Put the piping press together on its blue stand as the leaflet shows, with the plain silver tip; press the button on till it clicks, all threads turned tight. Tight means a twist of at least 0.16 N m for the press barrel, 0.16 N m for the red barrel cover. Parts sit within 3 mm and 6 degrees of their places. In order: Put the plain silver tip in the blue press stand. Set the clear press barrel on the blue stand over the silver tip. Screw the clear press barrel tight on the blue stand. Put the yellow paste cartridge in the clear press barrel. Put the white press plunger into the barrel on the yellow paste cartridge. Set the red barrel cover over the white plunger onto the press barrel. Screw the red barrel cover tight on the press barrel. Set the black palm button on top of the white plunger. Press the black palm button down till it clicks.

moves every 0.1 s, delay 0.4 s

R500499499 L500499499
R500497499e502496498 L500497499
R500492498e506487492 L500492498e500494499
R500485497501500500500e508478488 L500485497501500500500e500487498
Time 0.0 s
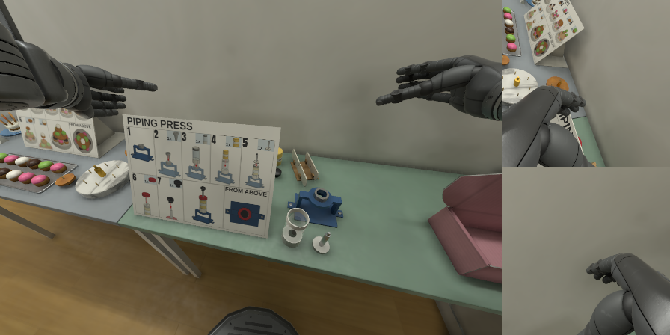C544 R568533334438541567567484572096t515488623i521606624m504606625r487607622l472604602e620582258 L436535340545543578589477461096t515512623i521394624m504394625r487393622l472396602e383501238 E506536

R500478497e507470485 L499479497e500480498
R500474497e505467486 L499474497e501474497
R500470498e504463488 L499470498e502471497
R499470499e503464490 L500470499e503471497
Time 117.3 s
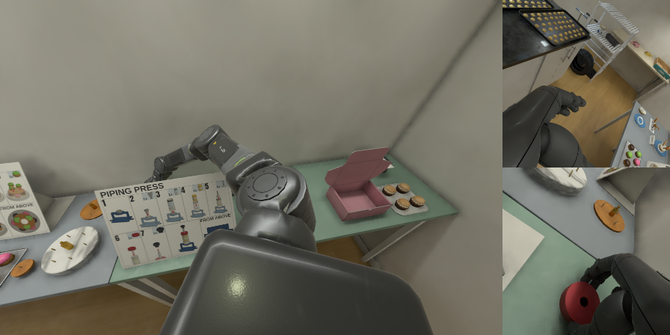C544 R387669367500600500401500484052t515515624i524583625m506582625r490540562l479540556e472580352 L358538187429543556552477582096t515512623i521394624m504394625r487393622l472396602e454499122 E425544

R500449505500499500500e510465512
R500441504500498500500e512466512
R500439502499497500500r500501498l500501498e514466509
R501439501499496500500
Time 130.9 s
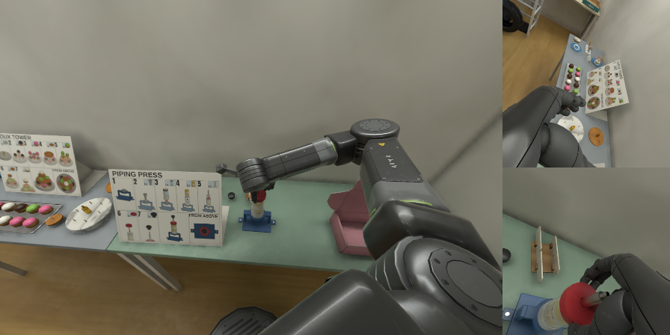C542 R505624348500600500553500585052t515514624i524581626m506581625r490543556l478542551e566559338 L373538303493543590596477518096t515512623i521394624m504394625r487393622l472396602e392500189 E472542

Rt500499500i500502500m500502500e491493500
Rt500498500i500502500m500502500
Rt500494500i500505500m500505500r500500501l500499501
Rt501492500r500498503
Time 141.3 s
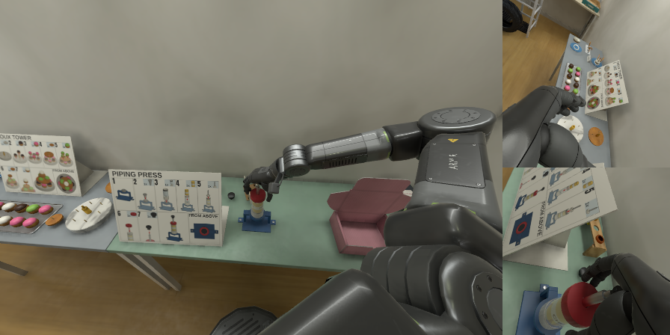C542 R505626347501600500409500541068t515505624i524588625m507588625r490540566l479539559e597547321 L373538303493543590596477518096t515512623i521394624m504394625r487393622l472396602e392500189 E472542

R500499499500462500500
R499498499500456500500
R499499499500449500500
R499500499499444500500e462506524
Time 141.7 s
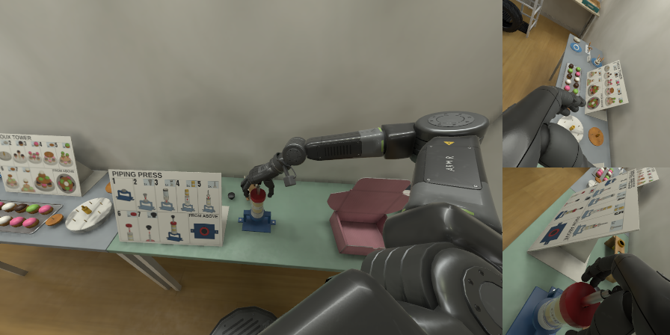C542 R506625348501600500400501500068t515505624i524588625m507588625r490540566l479539559e596551322 L373538303493543590596477518096t515512623i521394624m504394625r487393622l472396602e392500189 E472542

R499500500499442500500
R499499500500441500500e451501523
R500500500500441500500
R500499499500440500500e451498516
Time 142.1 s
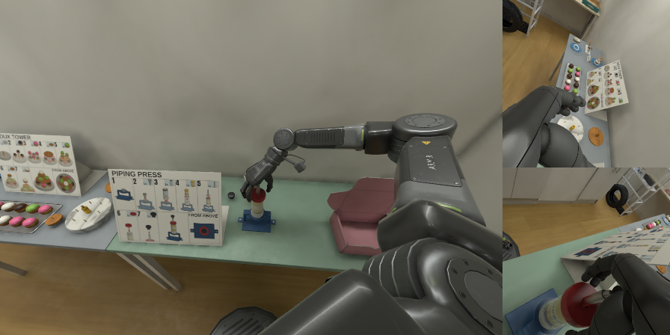C542 R506625348501600501419501441068t515505624i524588625m507588625r490540566l479539559e586554329 L373538303493543590596477518096t515512623i521394624m504394625r487393622l472396602e392499189 E472542

R501499499500440499500
R501499499501440499500e458496509
R501499499501442499500t500504500i499497500m500497500
R501499500501447499500t500505500i499495500m500495500e470493504
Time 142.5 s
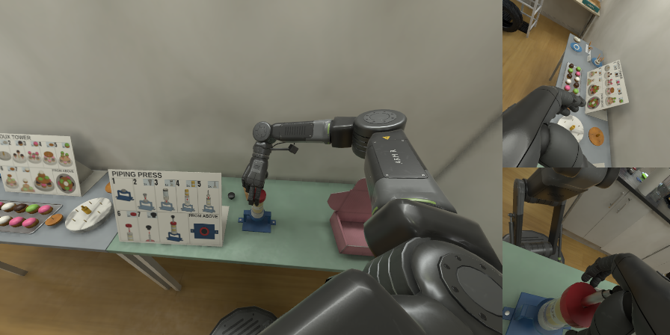C542 R505625348499600500484500401068t515505624i524588625m507588625r490540566l479539559e569555336 L373538303493543590596477518096t515512623i521394624m504394625r487393622l472396602e392500188 E472542

R501499500500457499500t500505500i500495500m500495500
R501499500500474500500t500505500i500495500m500495500
R501500499500493500500t500505500i500495500m500495500
R502500500501515500500i500495500m500495500
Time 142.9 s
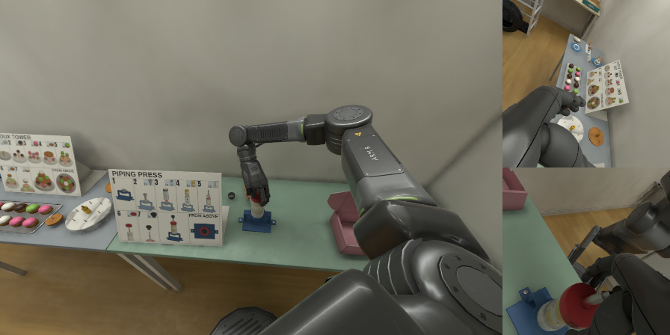C542 R505625348500600500556500417062t515508624i523586625m506586625r490540566l479539559e555554339 L373538303493543590596477518096t515512623i521394624m504394625r487393622l472396602e392500189 E472542

R501499500501533500500t500504500i500498500m500498500e513502499 Le500501500
R501500500501547500500t501513499i499495500m500495499r500500498l500501498
R501500500500555500500t502521497i499491499m499491498r500500497l501500497e530503496 Le500502500
R501500500500558501500t502522497i499490499m499490498l501500497
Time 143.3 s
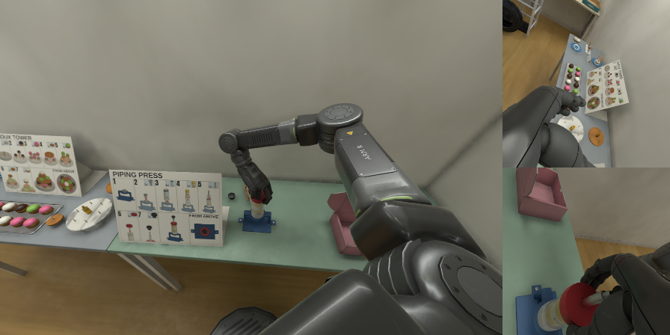C542 R505626348500600500569500427055t515511624i524582626m507581625r490540566l479539559e553554340 L373539303493543590596477518096t515512623i521394624m504394625r487393622l472396602e392500189 E472542

R501499499500559501500t503523496i499488498m500488497r500500497l501500497e544501489
R501499499500560501500i499487498r500500497
R501499499500559500500l500500498e549499482
R501499499500560500500i499488499r500501497l500500498
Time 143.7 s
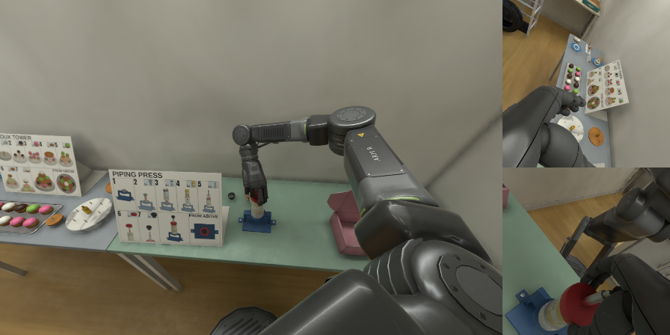C542 R505626348501600500509500400052t514514624i524581626m506581625r490540563l479539557e563555338 L373539303493543590596477518096t515512623i521394624m504394625r487393622l472396602e392500189 E472542

R501499499501559500500e547496476
R501499499501558501500r500501497l500501498
R501499499501555501500e538492475
R501499499501549501500
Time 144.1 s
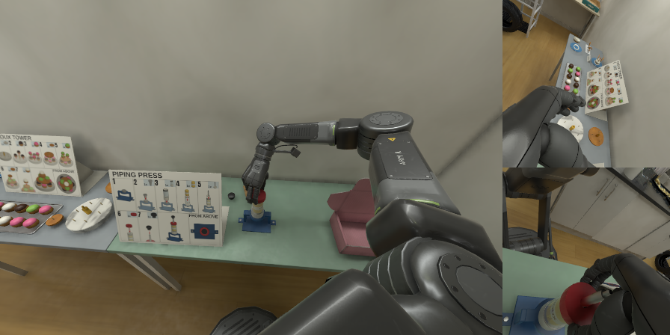C542 R505626348501600500436501423052t515514624i524581625m507581625r490540560l479539554e581555332 L373539303493543590596477518096t515512623i521394624m504394625r487393622l472396602e391500189 E472542

R500499499501541500500r500501499l500501499
R500499499500536500500
R500500498500534500500e510501492
R500500498500534500500r499501499l500501499e508509494
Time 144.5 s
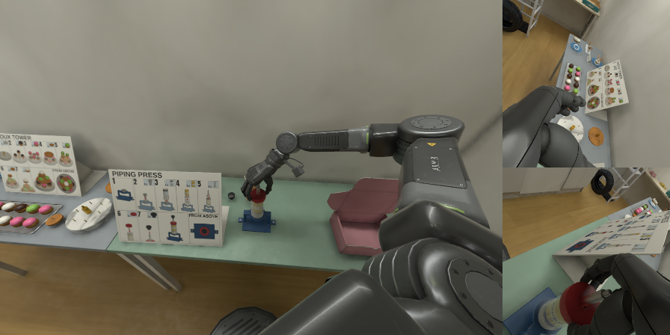C542 R505625348501600500401501486052t515514624i524581625m507581625r490541557l478540552e595552324 L373538303493543590596477518096t515512623i521394624m504394625r487393622l472396602e391500189 E472542

R500499498500535500500
R500500499500536500500
R500500499501540499500
R500499499501544499500
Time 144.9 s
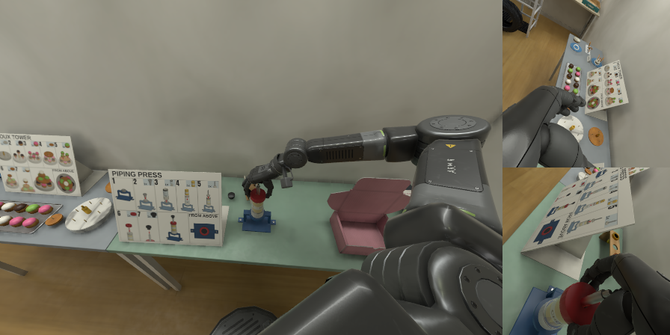C542 R505626348501600500405501532052t515514624i524581625m507581625r490542556l478541551e599553320 L373538303493543590596477518096t515512623i521394624m504394625r487393622l472396602e391500189 E472542

R500499499501549500500
R500500500500554500500
R500500500500558500500
R500500500500559499500e444505531
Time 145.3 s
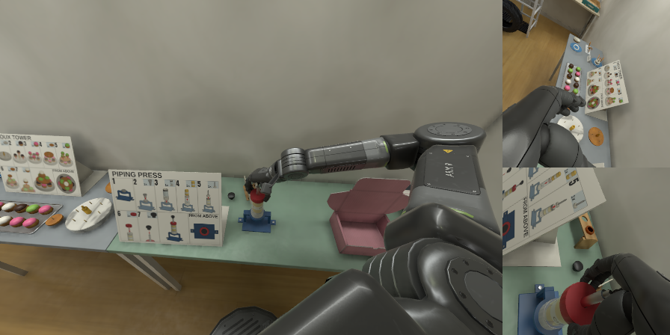C542 R505626348501600500433500574052t515514624i524581625m507581625r489543556l478542551e598556322 L373538303493543590596477518096t515512623i521394624m504394625r487393622l472396602e391500189 E472542

R500500500501560499500
R500499500500560498500
R500500500500560498500e445500518
R500500500499560499500t503522496m499490498e447483514
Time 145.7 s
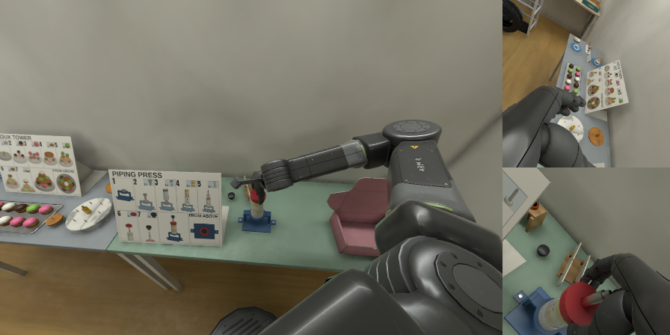C542 R505626348499600500499500600052t515514624i524581625m507581625r489543556l478542551e583558331 L373538303493543590596477518096t515512623i521394624m504394625r487393622l472396602e391500189 E472542

R500499500500556499500t502510499i499495499m500495499e453472509 Le498498501
R501499500500550499500t501500500i500501500m501500500e462473504
R501499500499536499500t500499500m501501500e474480502 Le500500500
R501499500499519499500t500499500i500502500m500502500
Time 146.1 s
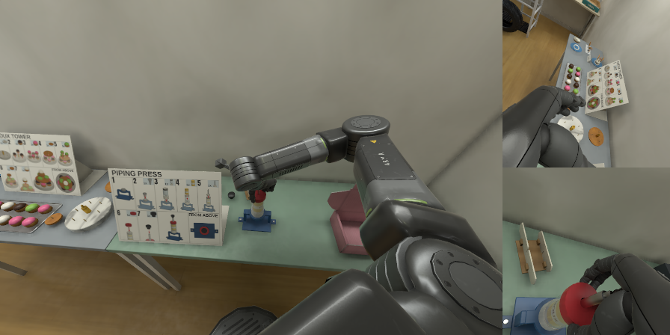C542 R505625348499600500570500572052t515513624i524581625m506580625r489543556l478542551e563557338 L373537303493543590596477518096t515512623i521394624m504394625r487393622l472396602e392499189 E472542

Rt501499500i500502500m500502500
Rt501498500i500504500m500503500
Rt501493500i500505500m500506500r500498503l500499501
Rr500498506l501498505
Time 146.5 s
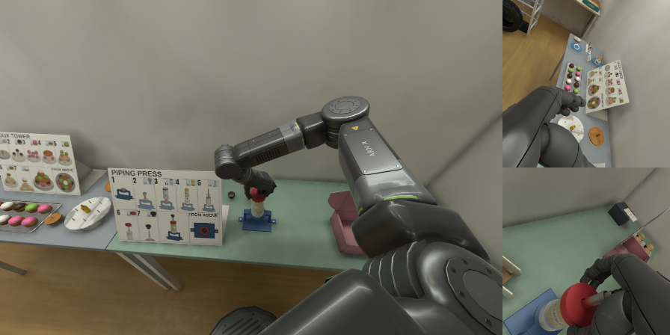C542 R506625348500600501595500530056t514511624i524582625m507582625r489543556l478542551e553550339 L373538303493543590596477518096t515512623i521394624m504394625r487393622l472396602e392500189 E472542

Rt500497500r501498506l501498504
Rr500500503l501499506
R501499499500491500500r500500502
R501499499500476500500r500500502l500499504
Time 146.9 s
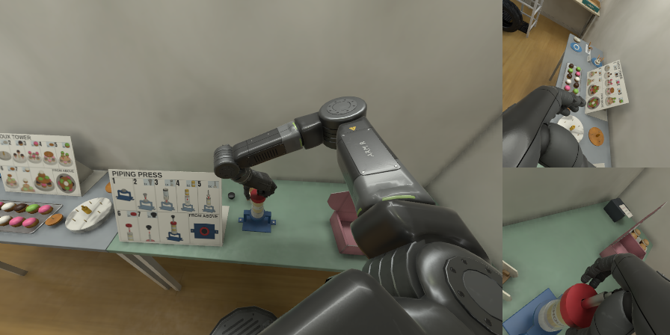C542 R506626348500600500596500529067t515505624i524587625m507588625r490541559l478541552e552550339 L373538303493543590596477518096t515512623i521394624m504394625r487393622l472396602e392500189 E472542

R501499499500460500500r500500502l500500502
R501499499500448500500r500500502e523488495
R501499499500443500500r500500502
R501499499500441500500e543489490
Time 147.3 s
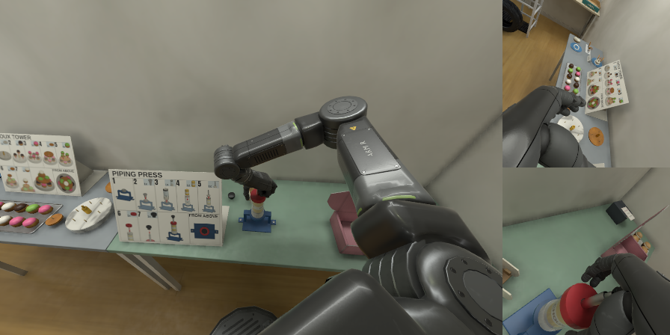C542 R506626348500600500591500541068t515505624i524588625m507589625r490540563l478539558e554549339 L373538303493543590596477518096t515512623i521394624m504394625r487393622l472396602e392500189 E472542

R501499499500441501500e554502485
R500499499500441501500e563513479
R501500499500441500500
R502499500500441500500
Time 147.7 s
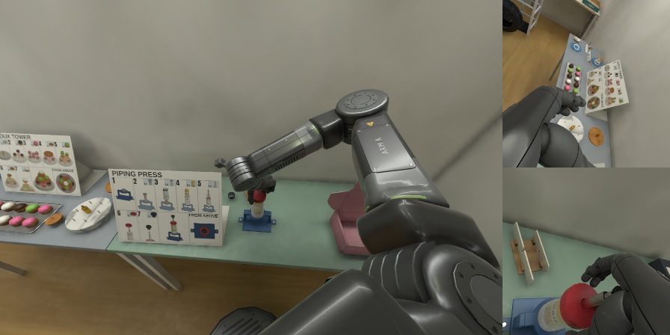C542 R506626348501600500542500591068t515505624i524588625m507589625r490540566l478539559e565545337 L373538303493543590596477518096t515512623i521394624m504394625r487393622l472396602e392500189 E472542

R501498500500445500500
R500499501500449501500
R500500501500454501500e523496483
R500499501499461501500
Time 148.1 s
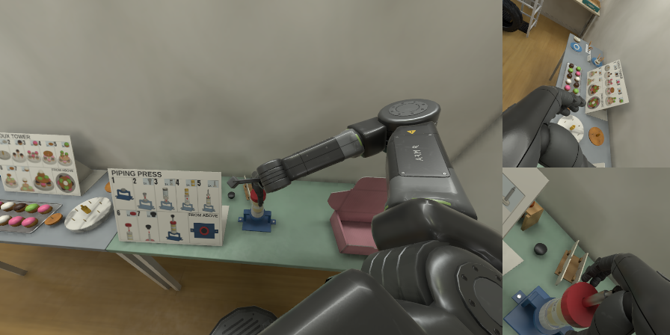C542 R505625347501600500466501594068t515505624i524588625m507589625r490540566l478539559e587548328 L373537303493543590596477518096t515512623i521394624m504394625r487393622l472396602e392499188 E472542

R500499501500466501500
R500500501500469500500
R500499501500469500500e500502501
R500498501500469500500e500511502
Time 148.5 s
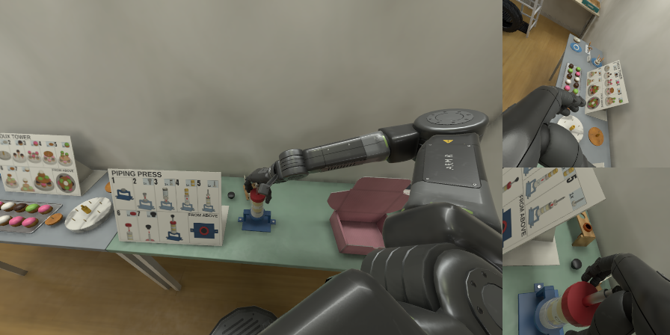C542 R505626348501600500418501557068t515505624i524588625m507589625r490540566l478539559e597548321 L373538303493543590596477518096t515512623i521394624m504394625r487393622l472396602e392500189 E472542

R500499500500467500500e498519504
R500500500500466500500e494520507
R500499500500461500500
R500499499500454500500
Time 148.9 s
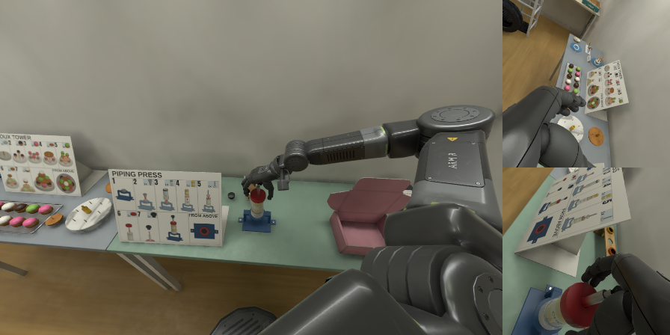C542 R505626348501600500402501520068t515505624i524588625m507589625r490540566l478539559e597549321 L373538303493543590596477518096t515512623i521394624m504394625r487393622l472396602e392500189 E472542

R499500499500448500500
R499499499500444500500e460506525
R499499500500442500500
R499499500500440500500e449500524
